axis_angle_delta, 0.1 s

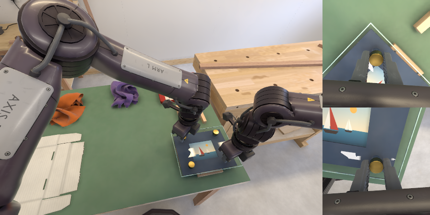R 357 -237 60, 0 0 -100, 45 -89 0, 22. L 438 -77 59, 0 1 -100, 79 -62 0, 22. Base. Head 2 50. Camera 132 0 603, 64 2 -77, 4 -100 0

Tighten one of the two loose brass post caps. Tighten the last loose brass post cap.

right position: 0.0 0.1 -0.1; rotation: 0.00 0.00 -1.00 29.9; gripper: 0.0
left position: -0.2 -0.1 -0.1; rotation: 0.00 0.02 -1.00 29.7; gripper: 0.0
base: 0.0 0.0 0.0
